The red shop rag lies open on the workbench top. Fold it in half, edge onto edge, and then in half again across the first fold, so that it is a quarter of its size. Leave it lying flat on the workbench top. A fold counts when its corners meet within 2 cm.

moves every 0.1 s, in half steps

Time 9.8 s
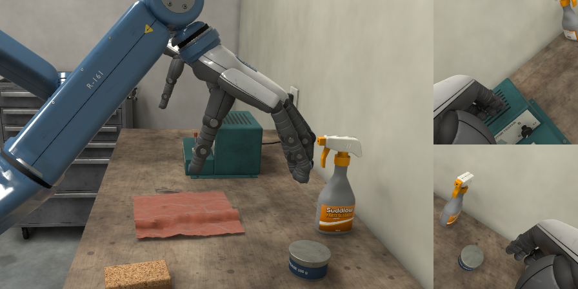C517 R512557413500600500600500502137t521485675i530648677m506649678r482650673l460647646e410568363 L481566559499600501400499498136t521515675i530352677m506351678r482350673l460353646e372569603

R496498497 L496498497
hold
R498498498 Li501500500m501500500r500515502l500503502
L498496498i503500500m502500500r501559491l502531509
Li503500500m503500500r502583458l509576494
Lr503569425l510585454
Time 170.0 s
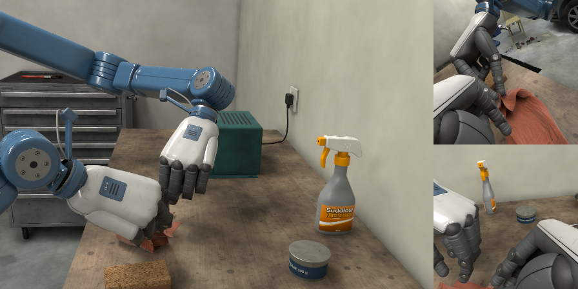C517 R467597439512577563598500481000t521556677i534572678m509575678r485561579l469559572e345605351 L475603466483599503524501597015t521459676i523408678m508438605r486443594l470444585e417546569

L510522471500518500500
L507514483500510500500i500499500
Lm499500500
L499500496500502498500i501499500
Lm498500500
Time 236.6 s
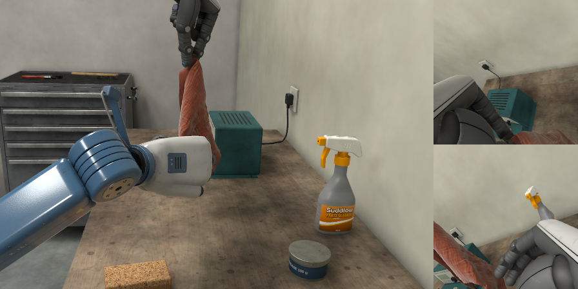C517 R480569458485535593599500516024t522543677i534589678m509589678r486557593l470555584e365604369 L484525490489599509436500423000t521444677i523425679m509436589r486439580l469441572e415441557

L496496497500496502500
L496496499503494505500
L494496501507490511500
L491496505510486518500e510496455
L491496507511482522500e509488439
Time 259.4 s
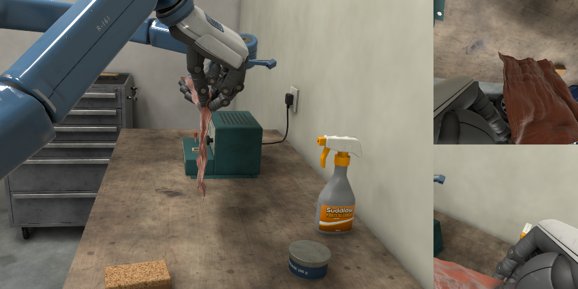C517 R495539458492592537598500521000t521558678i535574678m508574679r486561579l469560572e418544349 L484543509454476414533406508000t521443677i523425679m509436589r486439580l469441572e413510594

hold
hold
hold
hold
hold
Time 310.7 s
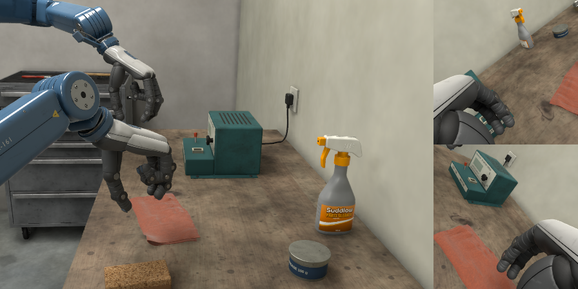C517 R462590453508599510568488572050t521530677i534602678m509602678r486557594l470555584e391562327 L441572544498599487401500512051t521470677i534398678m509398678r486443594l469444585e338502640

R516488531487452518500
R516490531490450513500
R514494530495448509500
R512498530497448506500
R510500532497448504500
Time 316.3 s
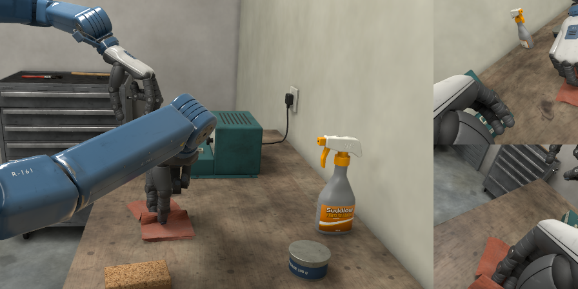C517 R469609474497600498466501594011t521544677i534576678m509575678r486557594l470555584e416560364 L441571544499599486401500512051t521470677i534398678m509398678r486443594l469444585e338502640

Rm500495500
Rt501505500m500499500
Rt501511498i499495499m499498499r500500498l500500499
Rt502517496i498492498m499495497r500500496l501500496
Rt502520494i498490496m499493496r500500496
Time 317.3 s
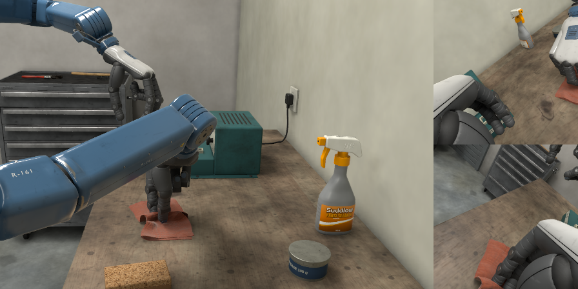C517 R469610474497600498466501594000t518550676i533572677m509572677r486558585l470557576e416560364 L441571544499599486401500512051t521470677i534398678m509398678r486443594l469444585e338502640

Rr500501496l500501497
Rr499501496l500501497
R499490496498500500500r499501497
R501476492494500497500r499502498l500501498
R501464490492500497500l500501499
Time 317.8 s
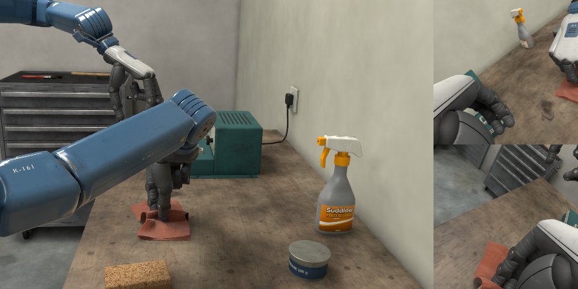C517 R469607473498600496466504594000t519550676i533571677m509572677r486559580l469559572e417558363 L441572544498599486401500512051t521470677i534398678m509398678r486443594l469444585e338502640

R501458490490500497500r500502499
R499464492r500502499
R499480496496500499500
hold
hold
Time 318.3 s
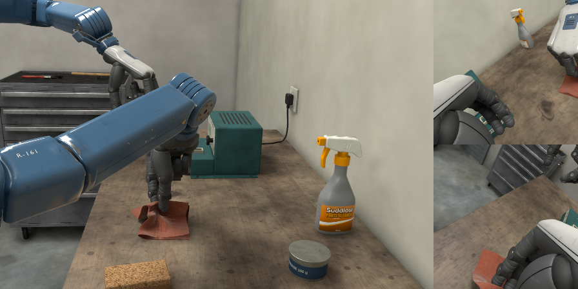C517 R470602472499600491466508594000t519550676i533571677m509572677r486561579l469559572e419554364 L441571544499599486401500512051t521470677i534398678m509398678r486443594l469444585e338502640

R498498498
hold
R498496498
R498494498
R499490496498500498500
R499484492496500497500
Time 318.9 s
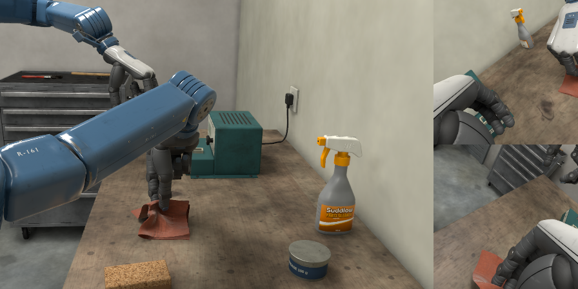C517 R470600472500600490466509594000t519550676i533571677m509572677r486561579l469559572e419554363 L441571544499599486401500512051t521470677i534398678m509398678r486443594l469444585e338502640

R500480488494500497500
R502476486494500497500
R502476486492500497500
R502476486492498497500
R502478484492498497500
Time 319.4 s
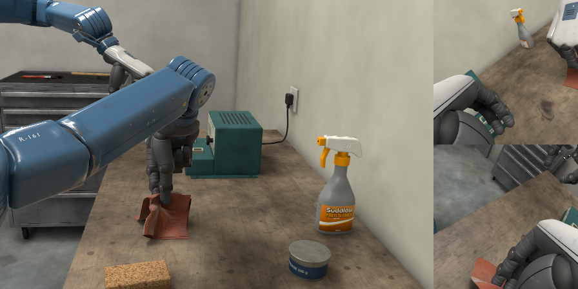C517 R471595468503599485465516593000t519550676i533571677m509572677r486561579l469559572e421550363 L441571544499599486401500512051t521470677i534398678m509398678r486443594l469444585e338502640

R505478482492500497500
R505478480492500497500
R505478482492500497500
R505478482492500499500
R503480480492500499500
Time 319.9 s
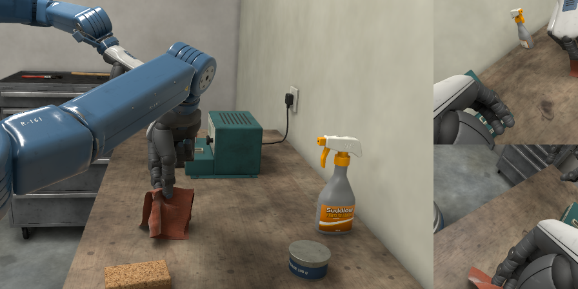C517 R473590464505597478466523591000t519550676i533571677m509572677r486561579l469559572e423545362 L441571544499599486401500512051t521470677i534398678m509398678r486443594l469444585e338502640

R505480480492500497500
R505480480492500497500
R505480480492500497500
R503482478494500497500
R505484479494500497500
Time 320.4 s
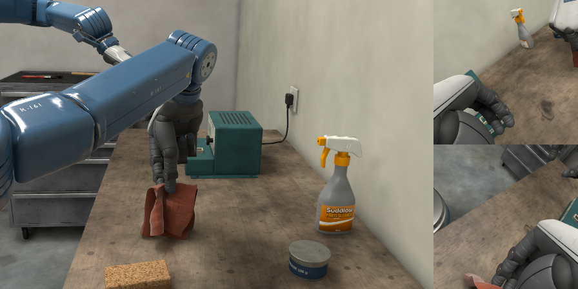C517 R475585458508596472467529590000t519550676i533571677m509572677r486561579l469559572e424541361 L441571544499599486401500512051t521470677i534398678m509398678r486443594l469444585e338502640

R505484479492500497500
R505484479492500499500
R505484479492500499500
R505484477492500497500
R505486477492500497500
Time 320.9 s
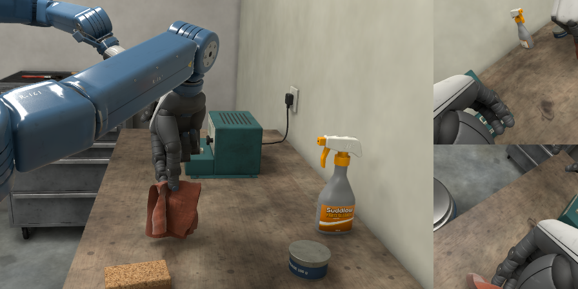C517 R477581453510593466468536588000t519550676i533571677m509572677r486561579l469559572e425537359 L441572544499599486401500512051t521470677i534398678m509398678r486443594l469444585e338502640

R505486479494500497500
R505490479494500497500e506484501
R503492482
R500494488496500499500
R499494494
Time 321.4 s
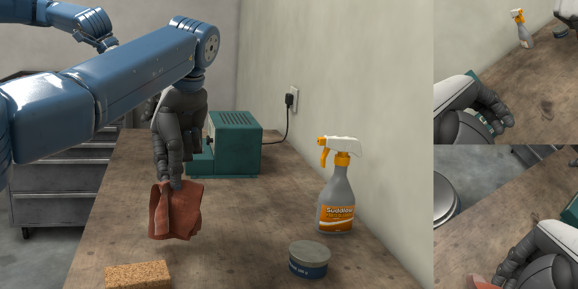C517 R478580449511592462468540586000t519550676i533571677m509572677r486561579l469559572e426534358 L441571544499599486401500512051t521470677i534398678m509398678r486443594l469444585e338503640

hold
R498498498
hold
hold
hold
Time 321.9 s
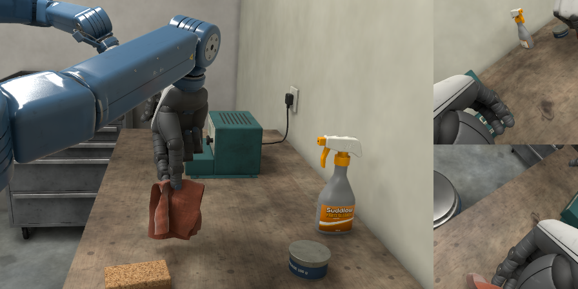C517 R478579449511592462468540586000t519550676i533571677m509572677r486561579l469559572e426534358 L441571544499599486401500512051t521470677i534398678m509398678r486443594l469444585e338502640

hold
hold
hold
hold
hold
hold
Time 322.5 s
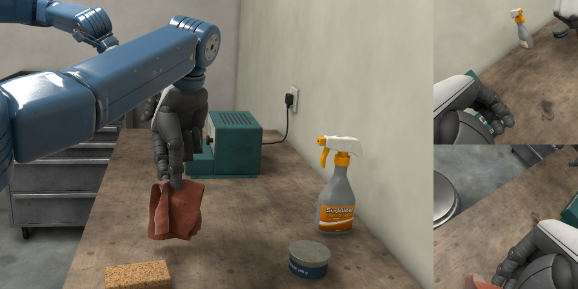C517 R478579449511592462468540586000t519550676i533571677m509572677r486561579l469559572e426534358 L441571544499599486401500512051t521470677i534398678m509398678r486443594l469444585e338503640

hold
hold
R495500503
R493502509498500498500
R489506521494500497500
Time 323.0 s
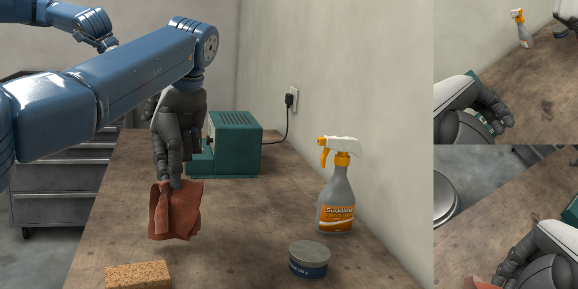C517 R478580450512591461468541586000t519550676i533571677m509572677r486561579l469559572e426534359 L441571544499599486401500512051t521470677i534398678m509398678r486443594l469444585e338503640

R486510530490500497500
R482514540487500494500
R480518544485500494500
R480520544485500494500
R482522544489500494500
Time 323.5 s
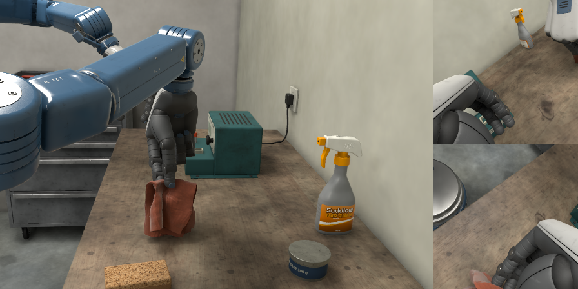C517 R474585460515585450470553580000t519550676i533571677m509572677r486561579l469559572e430534370 L441572544499599486401500512051t521470677i534398678m509398678r486443594l469444585e338503640

R482524544491500495500
R482526540492500497500
R482526538494500497500
R482528538
R482530538500500498500
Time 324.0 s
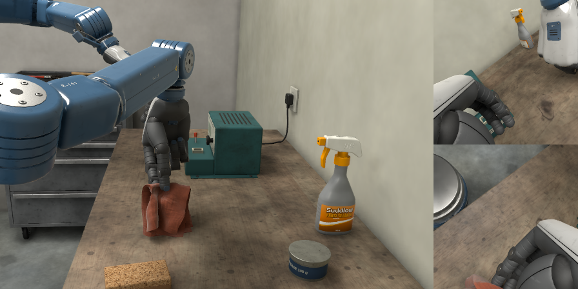C517 R470592471517582445472558577000t519550676i533571677m509572677r486561579l469559572e431536381 L441571544499599486401500512051t521470677i534398678m509398678r486443594l469444585e338503640

R483530536500500498500
R483530536
R483528536e501508538
R485528536
R485528534
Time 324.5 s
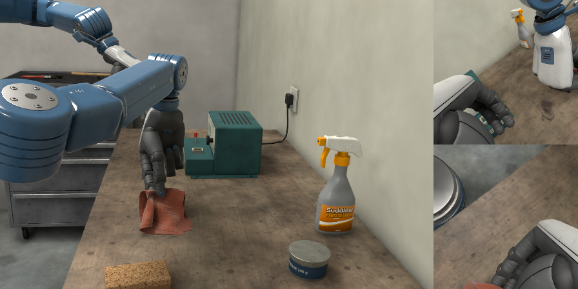C517 R467600481517581444472558576000t519550676i533571677m509572677r486561579l469559572e431539389 L441571544499599486401500512051t521470677i534398678m509398678r486443594l469444585e338502640

R483528532
R484524530
R488520525
R491516519
R492510511
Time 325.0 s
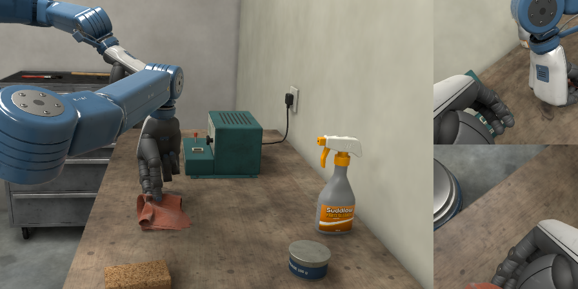C517 R464606488517581444472558577000t519550676i533571677m509572677r486561579l469559572e430543396 L441571544499599486401500512051t521470677i534398678m509398678r486443594l469444585e338502640

R493506505
hold
hold
R498498500
hold
Ri499496498m500494498
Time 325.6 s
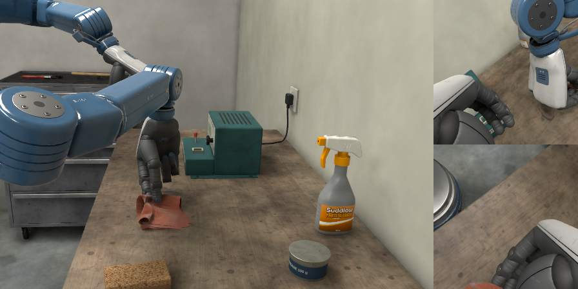C517 R464607489517582445472558577000t519550676i533571677m509572677r486561579l469559572e430543397 L441571544499599486401500512051t521470677i534398678m509398678r486443594l469444585e338502640

Rt503506498i501505500m500504500r500499502l501499502
Rt503489500i501522502m501522501r500498505l501498504
Rt502477501i501537503m500530502r500495510l501497510
Rt500475502i500527501m500523501r500497511l501498506
Ri500516499m500517500l500499503
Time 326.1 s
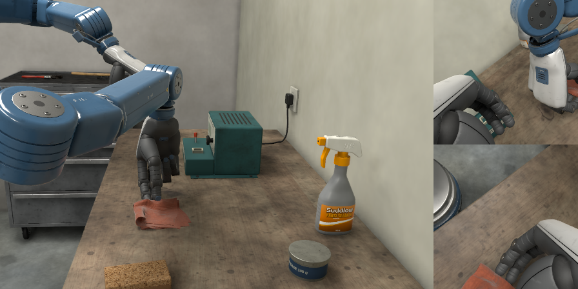C517 R464606489517582445472558577044t521531677i533597679m509596678r486556589l470556581e430543397 L441571544499599486401500512051t521470677i534398678m509398678r486443594l469444585e338502640

Ri500513499m500514500r500500503l500500502
Ri500512500m500515501r500501502
Ri501512500m500514501l501500502
Ri501511501m500514502l501500502
Ri501511501m500513501
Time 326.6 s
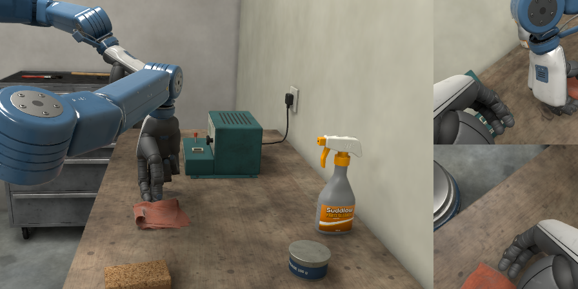C517 R464605489517582446472557577058t521526677i533605677m509604676r486557594l470556583e430543396 L441571544499599486401500512051t521470677i534398678m509398678r486443594l469444585e338502640

R496508499m500513502l500500502
Ri501511501m500513502
Ri501511502
Ri502511502m500513503
R493504509
R487496518i502512502
R486470524503498505500m500512503
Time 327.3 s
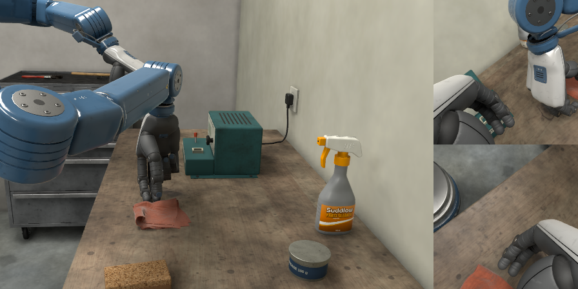C517 R463605491517582446472557577062t521526677i534608678m509610678r486557594l469556585e430543398 L441572544499599486401500512051t521470677i534398678m509398678r486443594l469444585e338502640

R489442521515498508500m500509502
R495424503533504511500i500498500m500498500
R501426482544510514500i499492499m500491498
R511438449546522517500i499491499m500490499
R519450424540532518500m500493499
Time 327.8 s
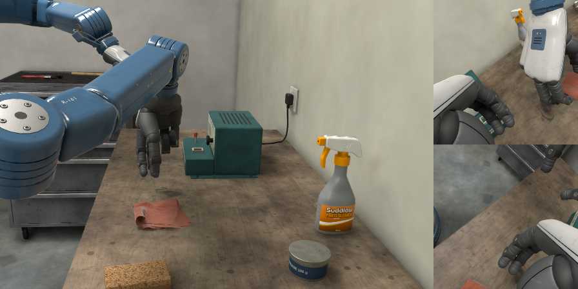C517 R462591493508594467471534589065t521526677i534611679m509612679r486557594l469556585e428545384 L441571544499599486401500512051t521470677i534398678m509398678r486443594l469444585e338502640

R524460404530544514500
R525466396522550513500e462518385
R523474394514554512500
R523480396509556509500
R519488408507556507500
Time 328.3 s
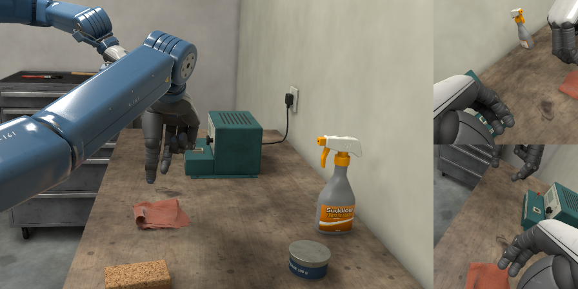C517 R467582470489599490508511599061t521526677i534608678m509607678r486557594l469556585e417551354 L441571544499599486401500512051t521470677i534398678m509398678r486443594l469444585e337502640

R516494417505556507500
R512498427505556505500
R512500433506556503500
R511500437506554501500
R509500439506552499500
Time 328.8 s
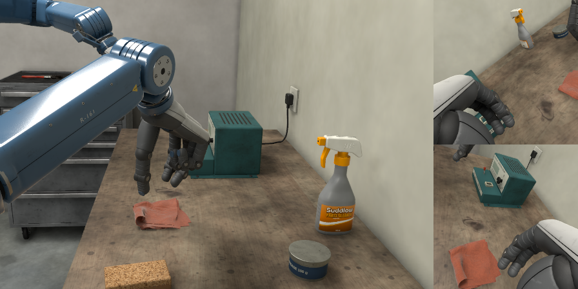C517 R472581450483598506560506580061t521526677i534608678m509607678r486557594l469556585e404553335 L441571544499599486401500512051t521470677i534398678m509398678r486443594l469444585e338502640

R506502446506550499500
R505504452507546497500
R503504464507538497500
R502504472504530499500
R500502484502520500500
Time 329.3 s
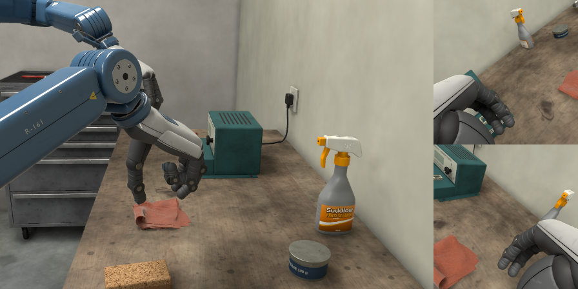C517 R474581440489598518586500552061t521526677i534608678m509607678r486557594l469556585e393556325 L441571544499599486401500512051t521470677i534398678m509398678r486443594l469444585e337502640

R499502490500512500500
hold
hold
hold
R498500498500500500500t507503500i500505500m500501500
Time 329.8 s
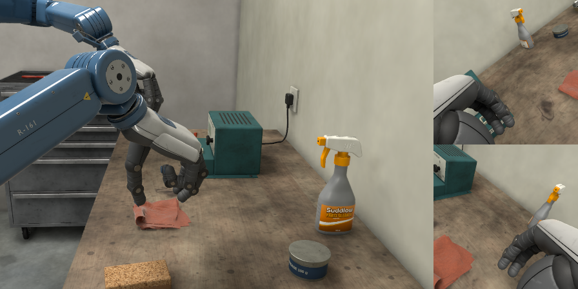C517 R474582439490598518588500547061t521526677i534608678m509607678r486557594l469556585e392557324 L441571544499599486401500512051t521470677i534398678m509398678r486443594l469444585e338502640

Rt542523497i501527499m500517503r500499507l501499501
Rt569553479i503558489m500549502r498510546l499500523
Rt566580455i504581465m499581487r492568575l490531557
Rt525589439i502559467m498581470r490631546l475592551
Rt487572446i500530477m498551472r492627499l473612511
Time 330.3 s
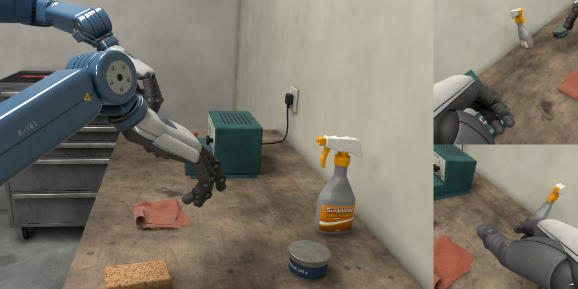C517 R474582439490598518588500547054t600622623i538695647m507700661r477657669l452618650e392557324 L441571544499599486401500512051t521470677i534398678m509398678r486443594l469444585e338502640

Rt482538471i500512488m498521483l483577483
Rt490510494i499501499m499504497l497526484
Rt500488511i491470525m499470519r501491507l500501498
Rt492469519i486422542m499403523r503435525l504471516
Rt475451516i490386531m501364476r508376496l516414510
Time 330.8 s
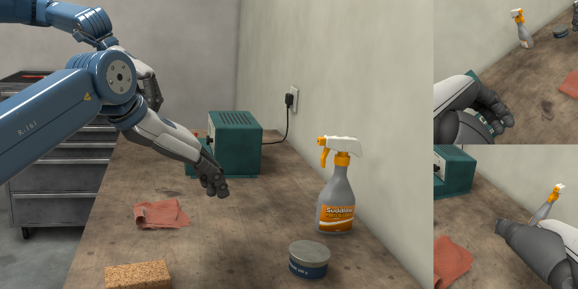C517 R474582439490598518588500547000t579623623i525646677m505639678r478652669l446647641e392557324 L441571544499599486401500512051t521470677i534398678m509398678r486443594l469444585e338502640

Rt457440500i496404509m503393438r509381442l523396470
Rt458449490i501447496m502454440r506433430l518427444
Rt475470491l511476453
R498498498i500495499m501499494r501498489l504498481
Rt497498498i500495499m501500494r500501493l501500492
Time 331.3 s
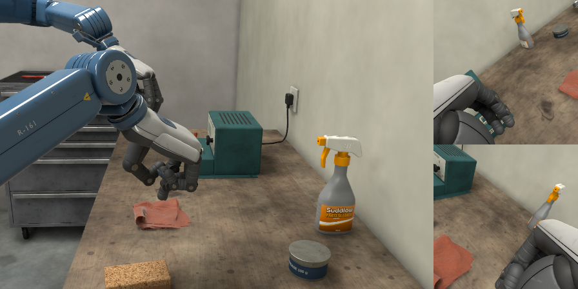C517 R474582439490598518588500547000t534565617i524570677m509562611r486556600l468554589e392557324 L441571544499599486401500512051t521470677i534398678m509398678r486443594l469444585e338502640

R500500502t498498498r500501494l500501495
R503504507504502503500t498498498i500498499
R508510515507504505500t498499498i500499500
R515518524511508508500t498500498
R520528533515510510500
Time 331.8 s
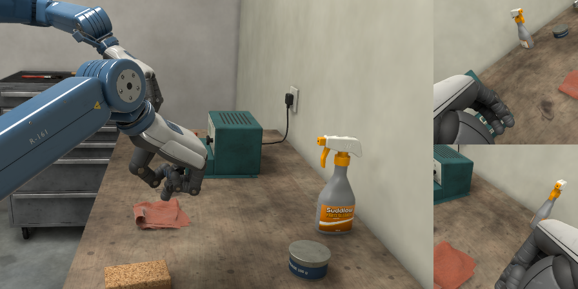C517 R476585444486596524590502544000t531562614i524568677m509562606r486557594l468555585e393559327 L441571544499599486401500512051t521470677i534398678m509398678r486443594l469444585e338502640

R521534539516512512500
R518542541518514513500
R514548542518514513500
R508554542515512510500
R505554539509508505500
